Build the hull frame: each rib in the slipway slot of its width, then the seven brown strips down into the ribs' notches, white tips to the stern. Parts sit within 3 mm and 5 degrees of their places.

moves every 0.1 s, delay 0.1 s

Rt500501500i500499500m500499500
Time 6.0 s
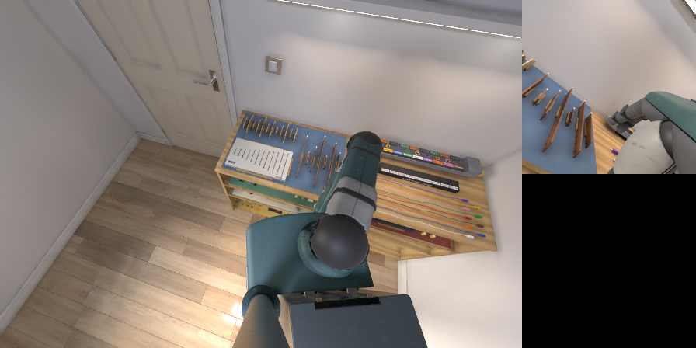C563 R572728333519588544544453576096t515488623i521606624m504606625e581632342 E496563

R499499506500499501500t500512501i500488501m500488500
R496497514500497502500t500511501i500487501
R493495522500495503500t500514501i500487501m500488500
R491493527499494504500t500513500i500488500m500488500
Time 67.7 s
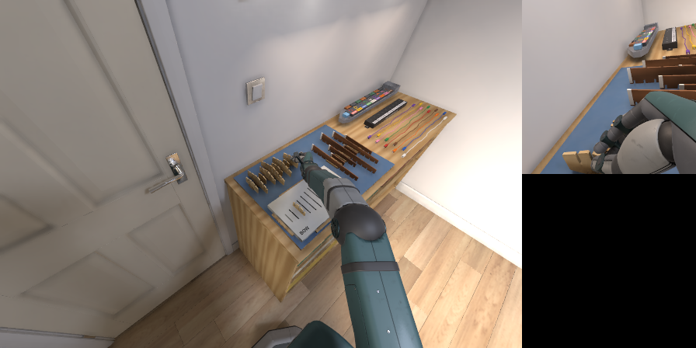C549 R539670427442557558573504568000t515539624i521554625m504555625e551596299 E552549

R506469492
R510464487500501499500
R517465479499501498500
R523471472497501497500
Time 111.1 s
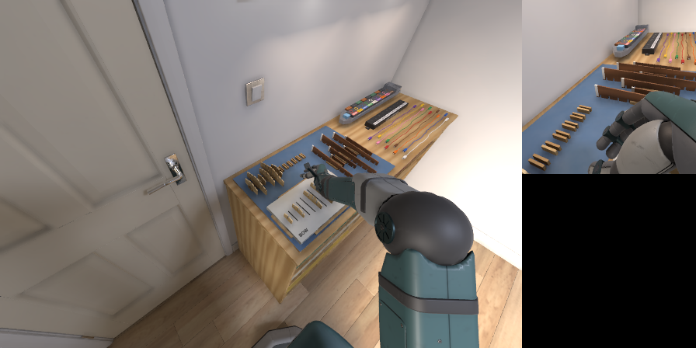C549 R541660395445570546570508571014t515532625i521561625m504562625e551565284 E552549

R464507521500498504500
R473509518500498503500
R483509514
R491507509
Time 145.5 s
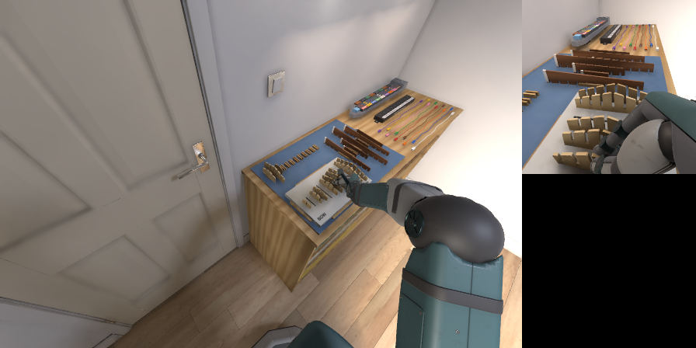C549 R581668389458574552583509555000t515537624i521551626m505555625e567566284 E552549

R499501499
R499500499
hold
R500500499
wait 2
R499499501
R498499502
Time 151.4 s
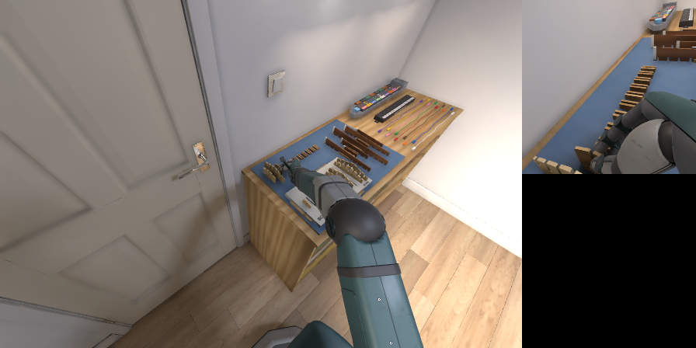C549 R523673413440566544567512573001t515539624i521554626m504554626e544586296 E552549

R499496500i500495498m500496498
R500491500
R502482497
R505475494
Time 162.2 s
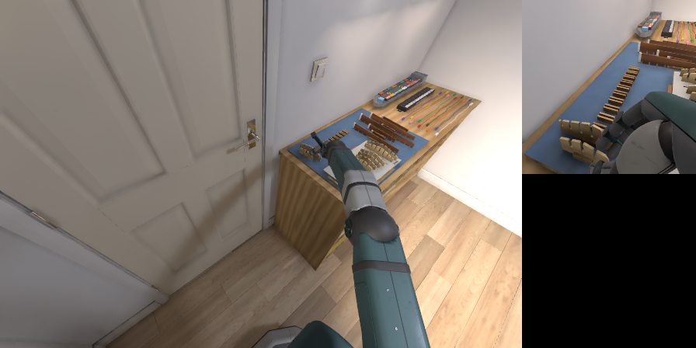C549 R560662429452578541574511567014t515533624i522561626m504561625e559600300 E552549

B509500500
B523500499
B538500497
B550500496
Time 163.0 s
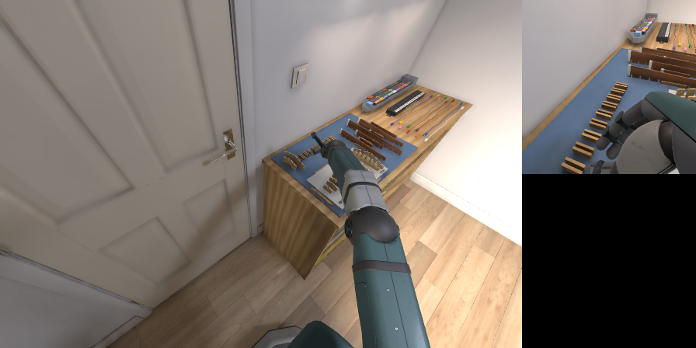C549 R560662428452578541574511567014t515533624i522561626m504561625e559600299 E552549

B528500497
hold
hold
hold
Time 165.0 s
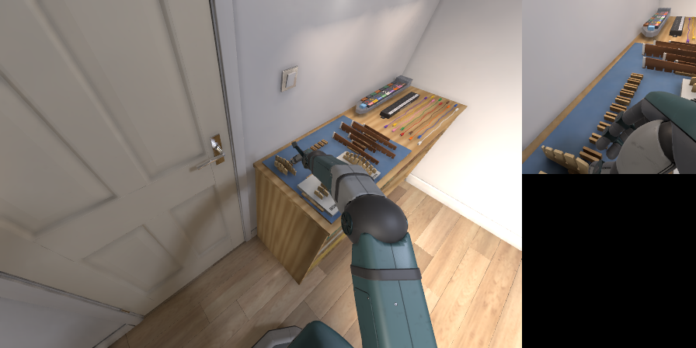C549 R536662415445575538568514572014t515533624i522561626m504562625e550580294 E552549

R499500500500500500500
R498500500
hold
R498503502
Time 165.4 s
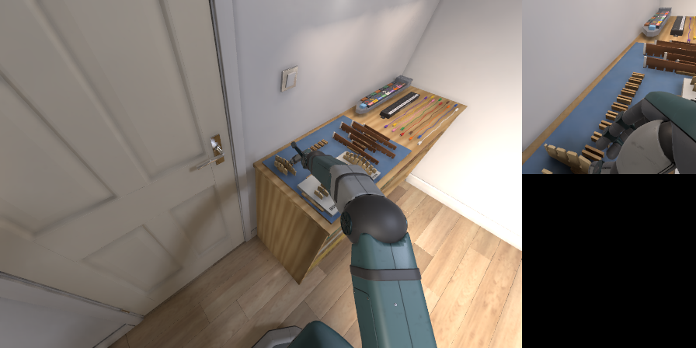C549 R536662414445575537568514572014t515533624i522561626m504562625e550580294 E552549

R497507505500500500500
R494511508500499500500
R492513510
R492513510
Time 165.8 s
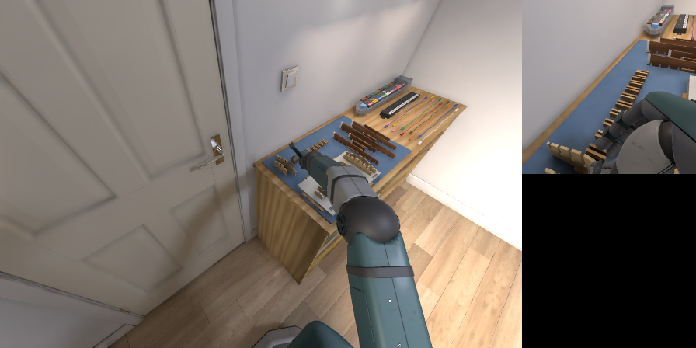C549 R533666417445575537567514573014t515533624i522561626m504562625e549586296 E552549

R494511508500500501500
R496507505
R497504503t500504500i499495500m500495500
R498502502
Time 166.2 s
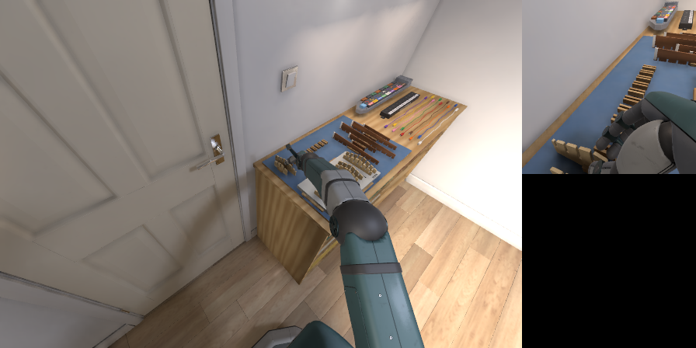C549 R531669420444574537567515573013t515533624i522561626m504561625e548590297 E552549

R499501502t500504500i500494500m500495500
Rt500504500i500494500m500495500
R500501500i500494500m500495500
Rt500502500i500496499m500495500
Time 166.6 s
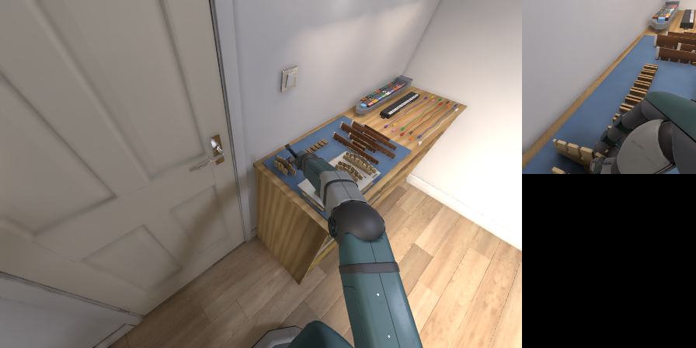C549 R531670420444574537567515573003t515537624i521555626m504555626e548592298 E552549

Rt500503499m500500499
Rt501508497i500496497m500500498
Rt501509497
Ri499494498m500497499
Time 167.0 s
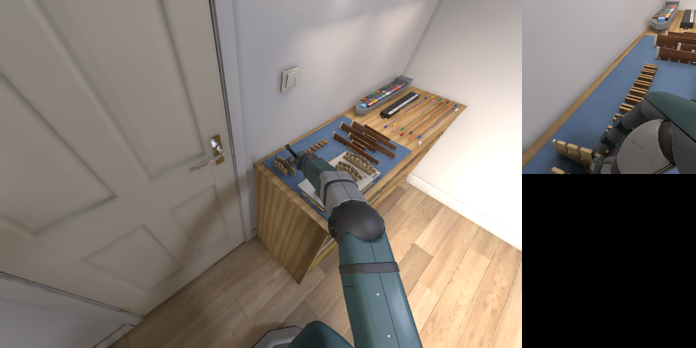C549 R531670420444574537567515573001t515538624i522553625m504555625e548592298 E552549

hold
R501499500
Rm501497499
hold
hold
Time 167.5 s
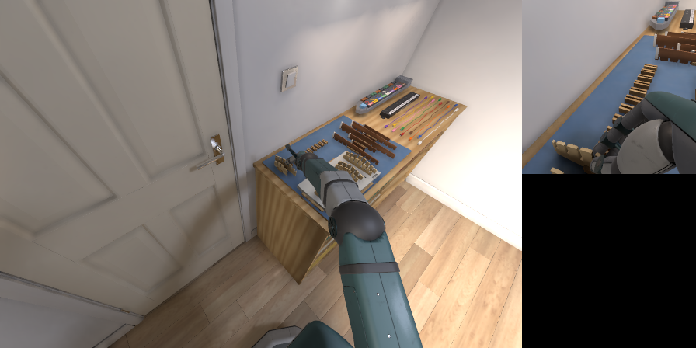C549 R531670420444574537567515573001t515538624i521553626m504554625e548592298 E552549

R500496499
R500491499
R502482497
R504474495
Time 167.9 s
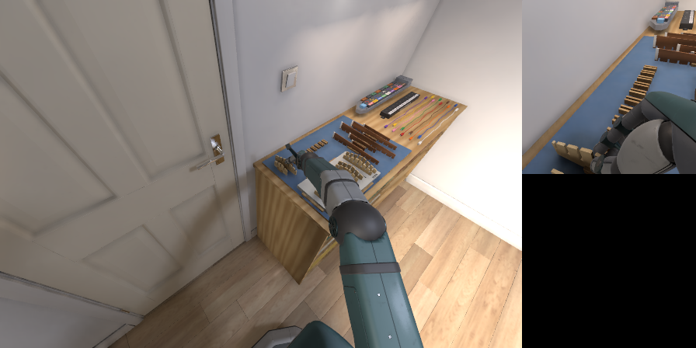C549 R531668420444574537567515573001t515538624i521553626m504554625e548591298 E552549

R508464492500500499500
R513459490500501499500
R526463490499502498500
R540472492499502496500
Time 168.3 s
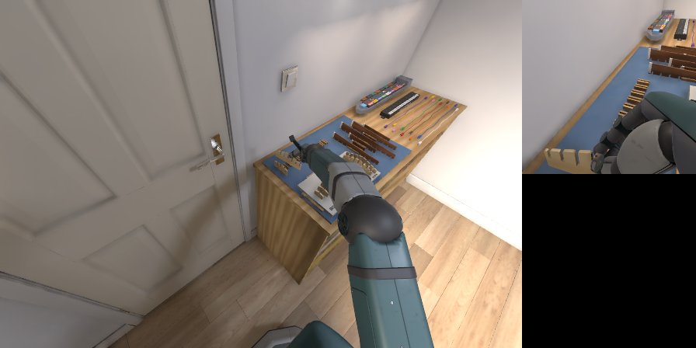C549 R536653417445575538568513572000t515538624i521553626m504554625e551577292 E552549

R551484496499502495500
R555492498499503495500
R555498499499503495500
R555499500499502494500
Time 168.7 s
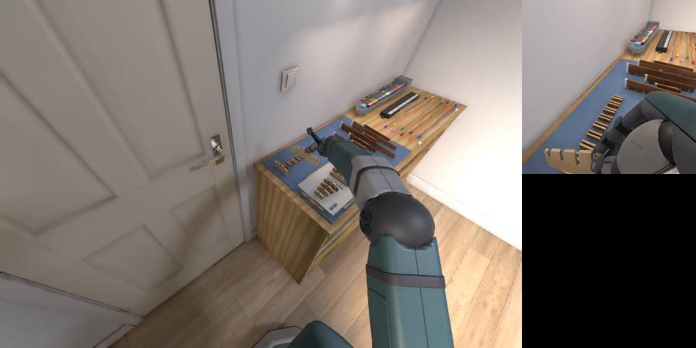C549 R554647416451578538571510570000t515538624i521553626m504554625e556574291 E552549

R556499500499502494500
R557499500499503495500
R557499499499503495500
R557499499499503495500
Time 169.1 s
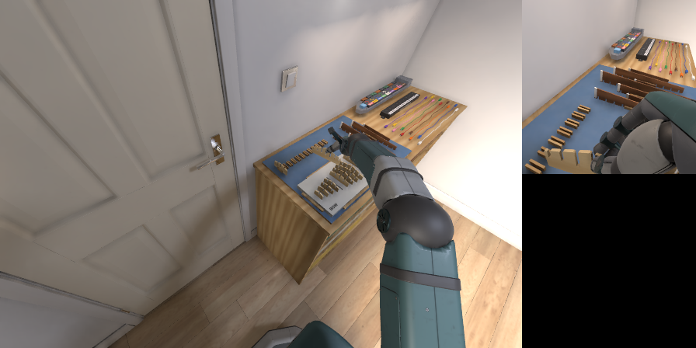C549 R579647416460583539575505566000t515538624i521553626m504554625e567578291 E552549

R557499499499502495500
R556501500499502495500
R550509499499502495500
R540518499500502496500
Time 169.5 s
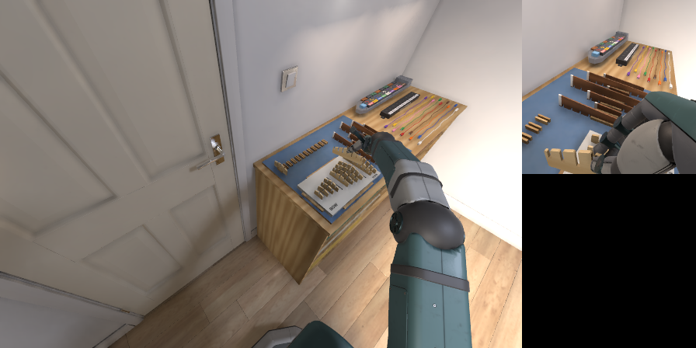C549 R600647416466586539577501564000t515538624i521553626m504554625e574583292 E552549

R524524499
R511526500
R503520500
R501512500
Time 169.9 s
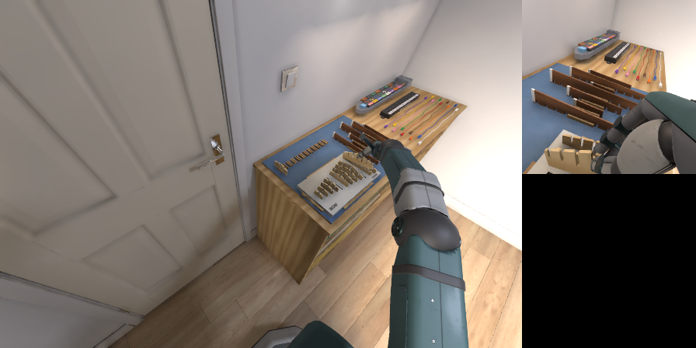C549 R611656416470587539578499563000t515538624i521553626m504554625e579592294 E552549

R500505499
hold
hold
R500503500501501500500
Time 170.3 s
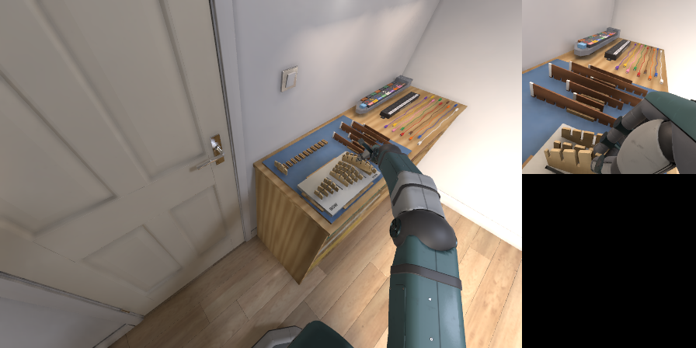C549 R611659416470587539578498563000t515538624i521553626m504554625e579593294 E552549

R500507500503502501500
R499508500
R500506499
R500504498
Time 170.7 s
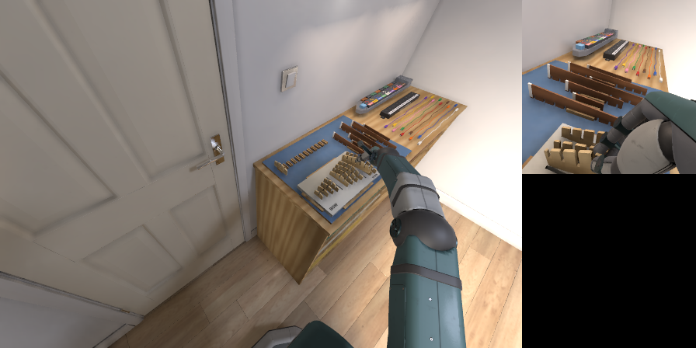C549 R611661417470586542579498561000t515538624i521553626m504554625e579593294 E552549

R500502497
R500500496
R500501496
R500501496
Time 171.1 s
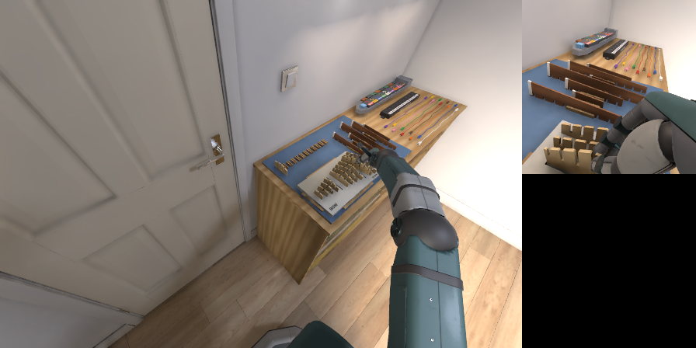C549 R611662415470586542579497561000t515538624i521553626m504554625e579592294 E552549

R500501497
R500501498
hold
hold
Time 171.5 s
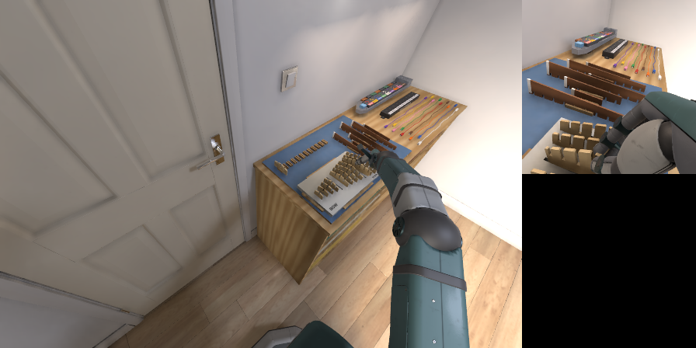C549 R611663414470586542579497561000t515538624i521553626m504554625e579591293 E552549

hold
R497501503
R494503506
R495504505
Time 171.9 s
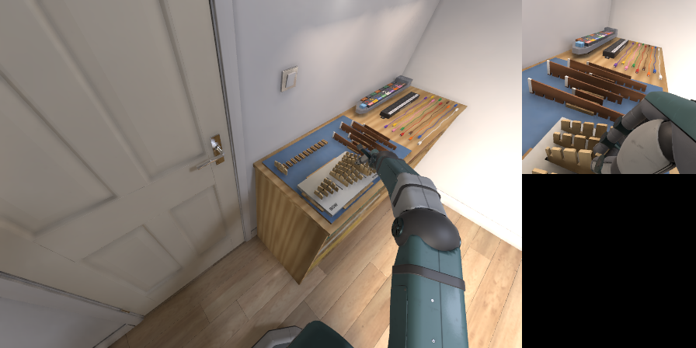C549 R610664415470586542579498561000t515538624i521553626m504554625e578592294 E552549

R499504501500500500500
R501505498
R502506498
R502506497
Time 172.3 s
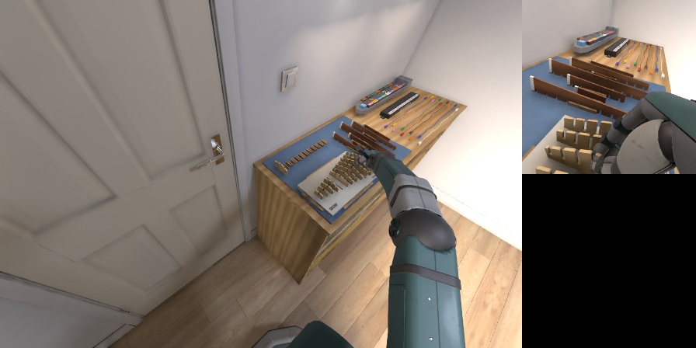C549 R610665415470586542579498561000t515538624i521553626m504554625e578593294 E552549

R502507497
hold
R501502499
hold
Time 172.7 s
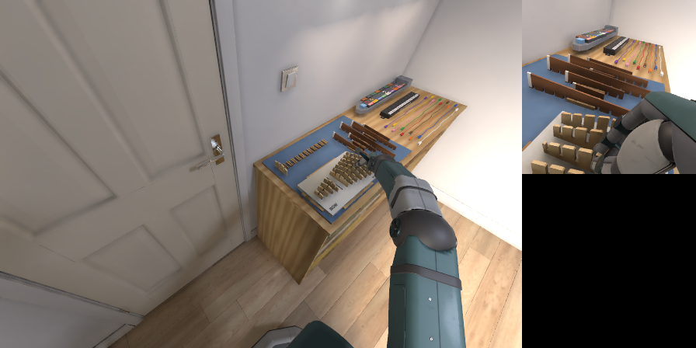C549 R610667415470586542579497561000t515538624i521553626m504554625e579593294 E552549

hold
R500500499t501504499i500498499m500499499
R499499499t500501500i500499500m500499500
Rt500498500i500502500m500502500
R500498499t500497500i500502500m500502500
R501495499
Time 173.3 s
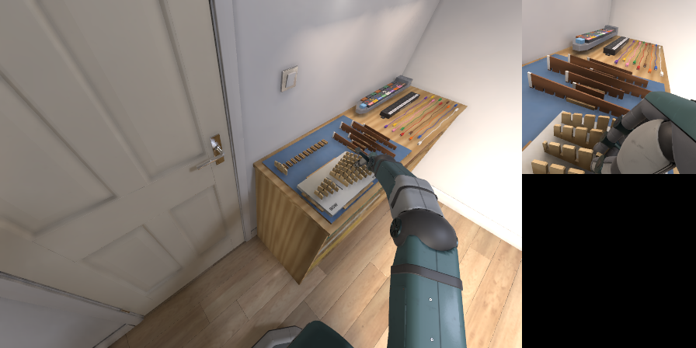C549 R610667414470586542579498561003t515537624i521554626m504556626e579593294 E552549

R501490498t500499500
R498483496t500501500
R493478493t500498500i500506500m500505500
R477482493501500502500
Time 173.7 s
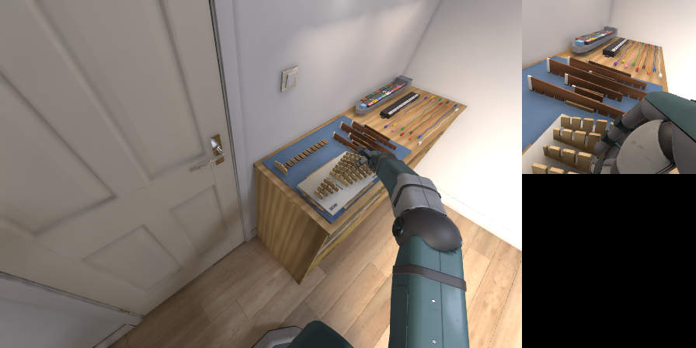C549 R610662413470586542579497561005t515536624i521556626m504557626e578587292 E552549

R460490493503499504500t500497501
R447498494504499505500m500501500
R441501494504498506500t500499500
R439502495504498507500
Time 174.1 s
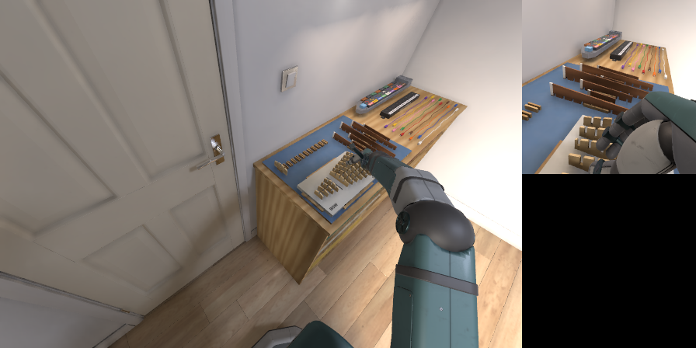C549 R593658410465582545578499562014t515533625i521561626m504562626e570577290 E552549

R438502495504498507500
R438502495504497507500
R438501494504497507500
R438502494504497507500
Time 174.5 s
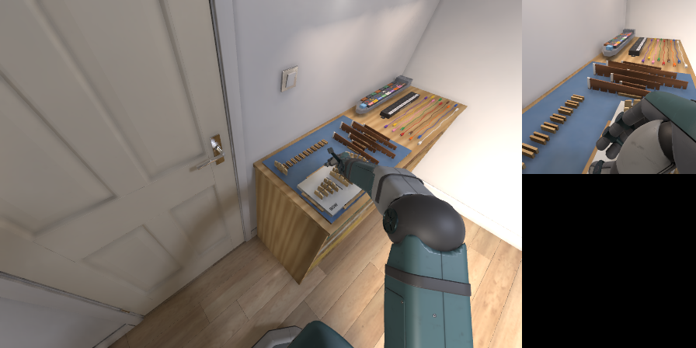C549 R568659408455575548576503565014t515533624i521561626m504561626e561571289 E552549

R437502495505496508500
R440504497504496507500
R446505500504497507500
R457508504503497505500
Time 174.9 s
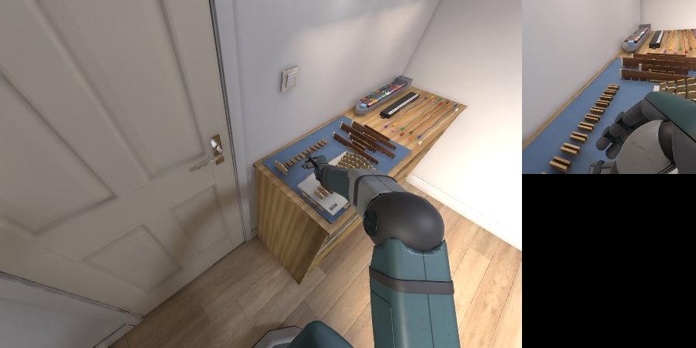C549 R543660406446567550572506569014t515533624i521561626m504561626e552571289 E552549

R467511507502498504500
R479509509501498502500
R488507508500499501500
hold
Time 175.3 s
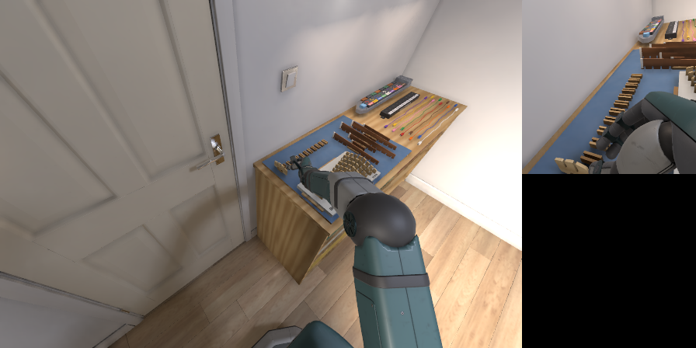C549 R531663409441563550569508571014t515533624i521561626m504561626e548576291 E552549

R499502501
hold
hold
R499502502
R497506505
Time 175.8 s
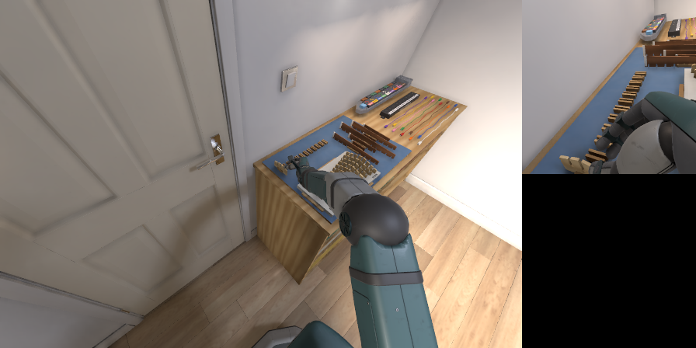C549 R530664409441563550569509572014t515533624i521561626m504561626e547577292 E552549

R494511508500499500500
R492515509
R492513509500499501500
R494511507
